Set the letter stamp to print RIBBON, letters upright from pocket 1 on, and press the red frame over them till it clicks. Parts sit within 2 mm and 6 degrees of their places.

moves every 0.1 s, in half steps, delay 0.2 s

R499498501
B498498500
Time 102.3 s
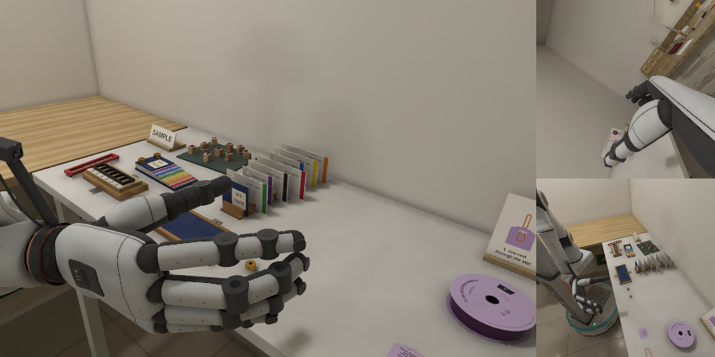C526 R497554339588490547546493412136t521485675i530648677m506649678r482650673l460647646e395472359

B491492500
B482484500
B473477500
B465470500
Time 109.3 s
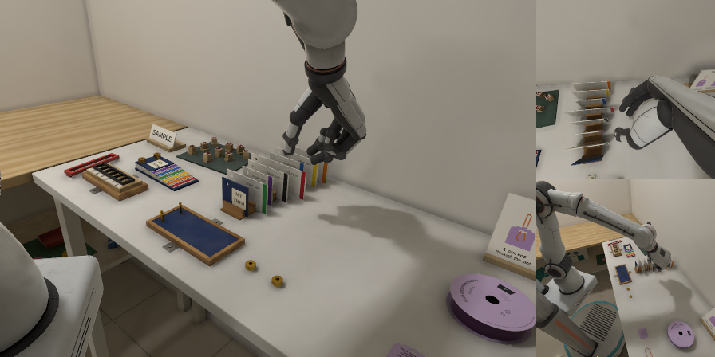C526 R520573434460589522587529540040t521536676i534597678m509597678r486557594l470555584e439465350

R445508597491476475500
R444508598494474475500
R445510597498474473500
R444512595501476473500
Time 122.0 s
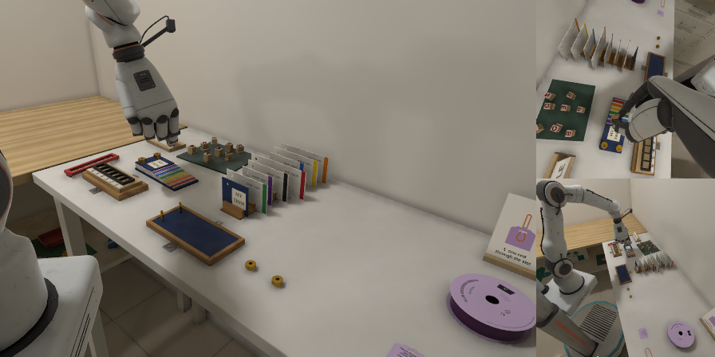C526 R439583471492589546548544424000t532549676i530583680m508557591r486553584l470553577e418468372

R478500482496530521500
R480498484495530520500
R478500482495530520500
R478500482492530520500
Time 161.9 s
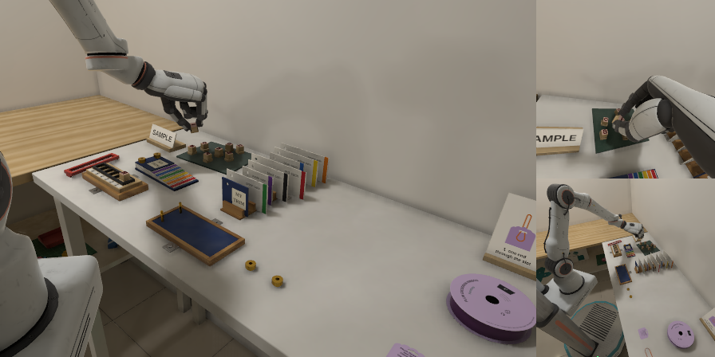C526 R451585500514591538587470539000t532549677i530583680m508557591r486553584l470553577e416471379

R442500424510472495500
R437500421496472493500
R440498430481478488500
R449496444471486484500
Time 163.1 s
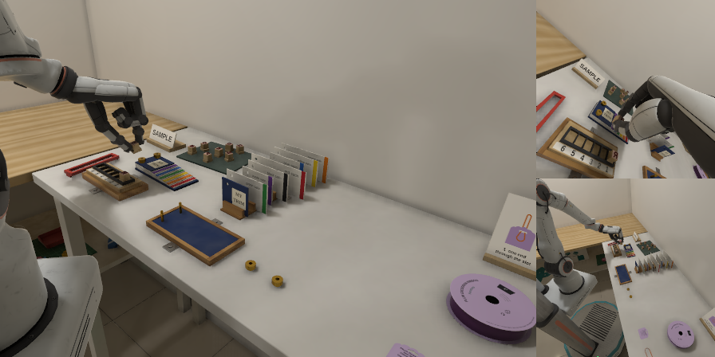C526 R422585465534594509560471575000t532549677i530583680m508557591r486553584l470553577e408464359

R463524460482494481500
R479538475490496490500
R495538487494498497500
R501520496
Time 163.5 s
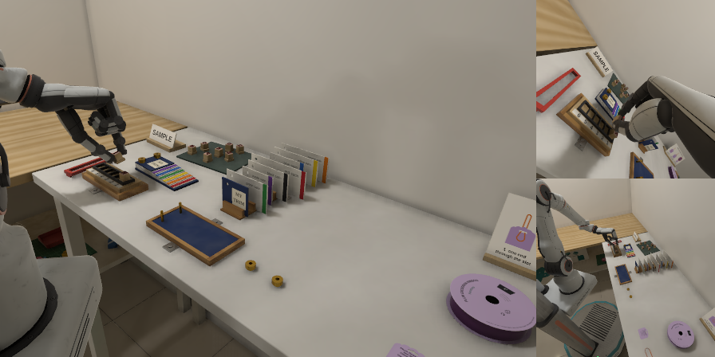C526 R415590456547588499552473581000t532549677i530583680m508557591r486553584l470553577e403466364

hold
hold
hold
hold
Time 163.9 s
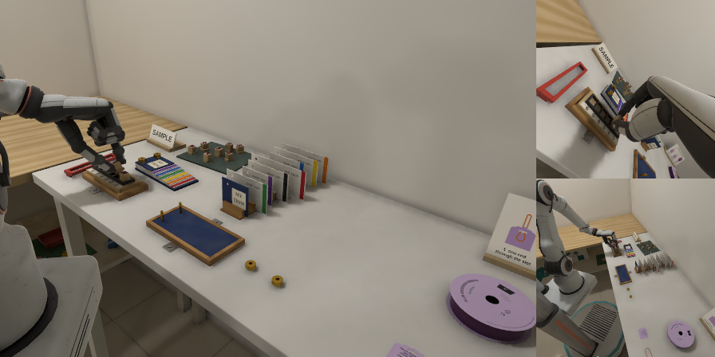C526 R415593456547588499552473581000t532549677i530583680m508557591r486553584l470553577e402466365

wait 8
R504500498497500503500
R508502497492500506500
R508502497490500507500
R507502498492500506500
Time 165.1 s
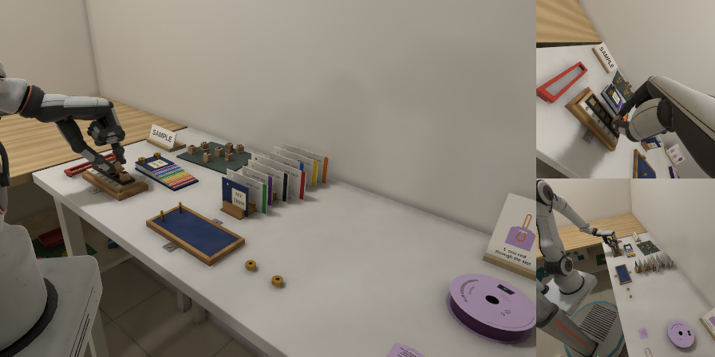C526 R415593456546589497553476581000t532549677i530583680m508557591r486553584l470553577e403466365

R504504498
R503506497
hold
R500502497
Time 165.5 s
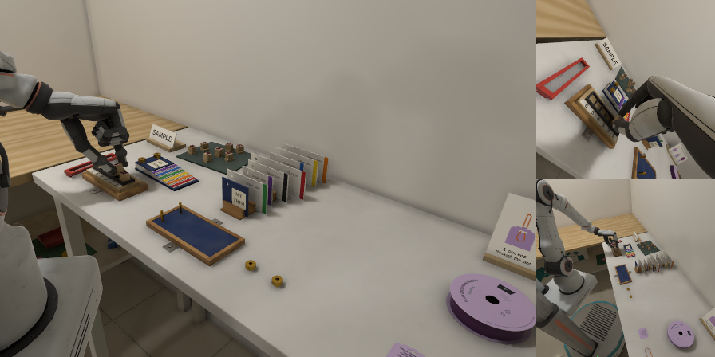C526 R416594456543590492553482582000t532549677i530583680m508557591r486553584l470553577e404466365

R496502499
R494502497
R494500497500502503500
R497500497499502507500
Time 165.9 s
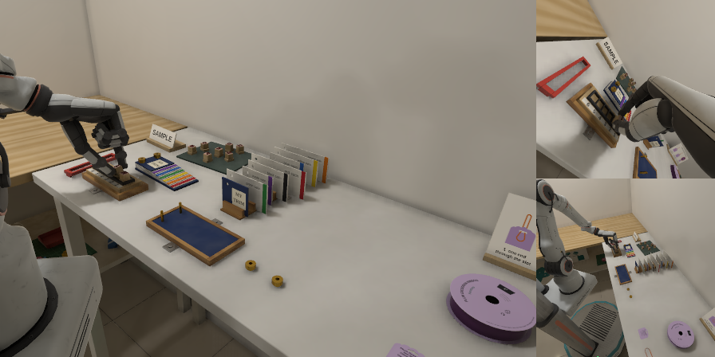C526 R416595455543590493553481583000t532549677i530583680m508557591r486553584l470553577e403466365

R504500498498500517500
R513502498498500526500
R518504498498500528500t495499500
R518504498498500528500
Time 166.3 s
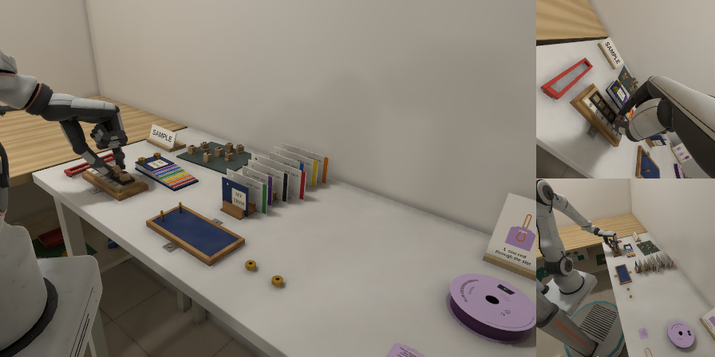C526 R415596455535593491555487582000t532550677i530583680m508557591r486553584l470553577e406465362

R516504498499500524500t495498501
R513502498501500517500t499500501
R507500498500500508500t501503500
R501500499500500503500t502506499
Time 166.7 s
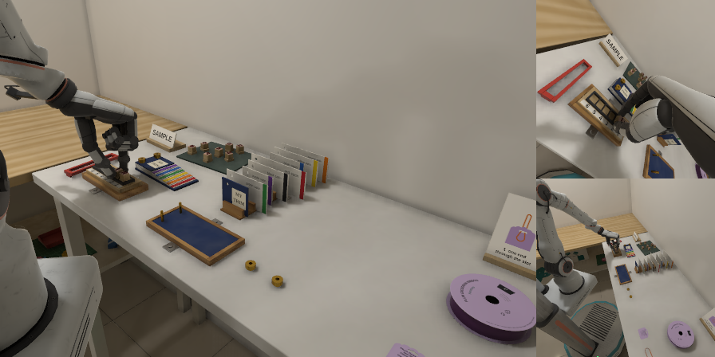C526 R417597455519598490557498582002t527547678i530582680m508557591r486553584l470553577e410463359

hold
hold
Rt504493500i500502500
Rt507494499i500504500
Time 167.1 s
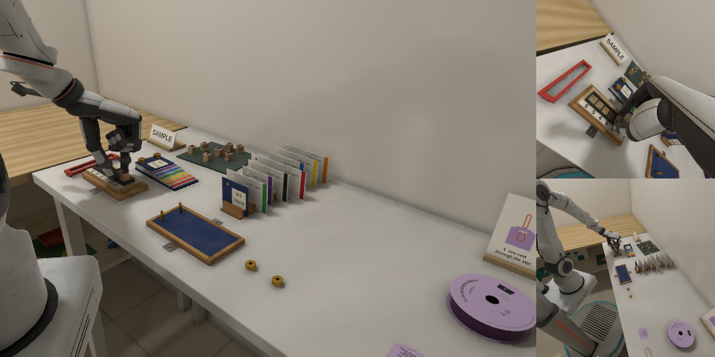C526 R418597455515598490557500582001t528548678i530582680m508557591r486553584l470553577e411463358

Rt508495499
Rt501495500
Rt496499500i500502500
Rt495501500i500504500
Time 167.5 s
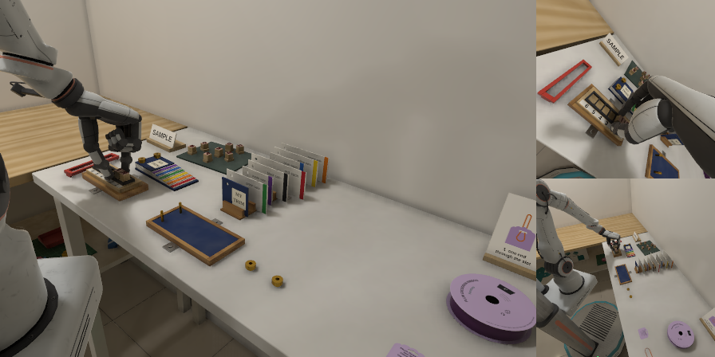C526 R418597455515598490557500582008t535542677i530585680m508557591r486553584l470553577e411463358

Rt496503500
Ri500504500
Rt499502500
hold
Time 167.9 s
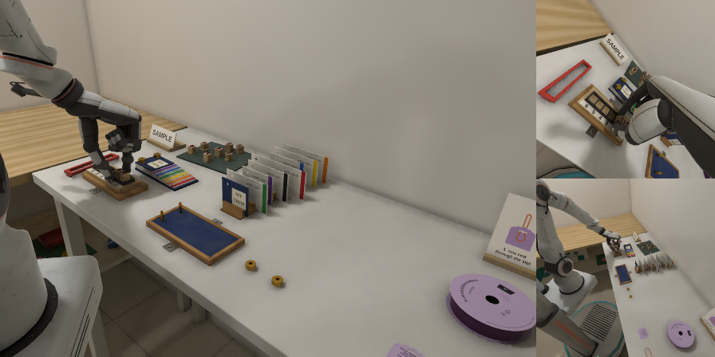C526 R418597455515598490557500582010t530542677i530589680m508557591r486553584l470553577e411463358

Ri500499500
Ri500499499
R501494499
R504476501
R509456511501500501500i500498499
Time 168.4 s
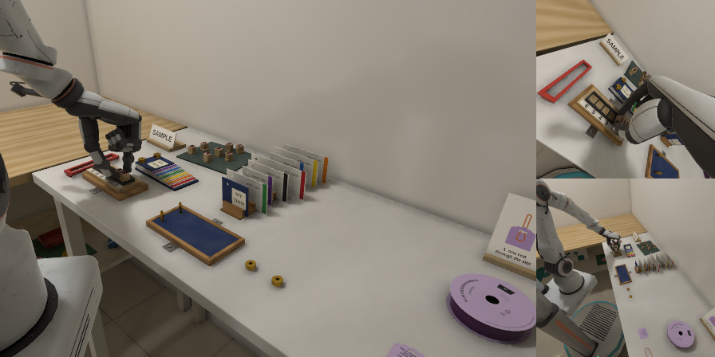C526 R418597455515598490557500582009t530544677i530590679m508557591r486553584l470553577e411463357

R527458539511498502500
R546472568520498502500
R556484580526498502500
R559488586530496503500
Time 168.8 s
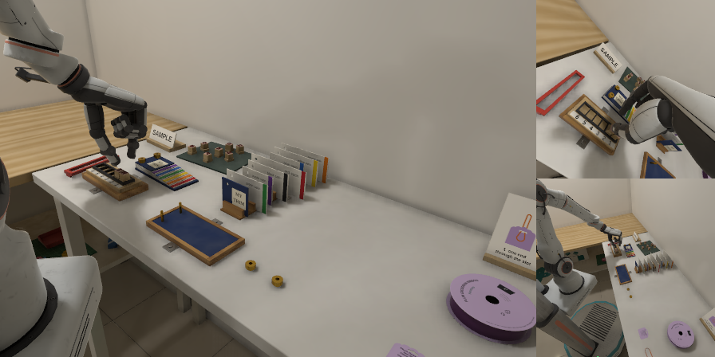C526 R421590461514599496556496583008t530544677i530588678m508557591r486553584l470553577e413462354

R558494587524496501500
R558498590
R558504593497502494500
R557510594484504493500
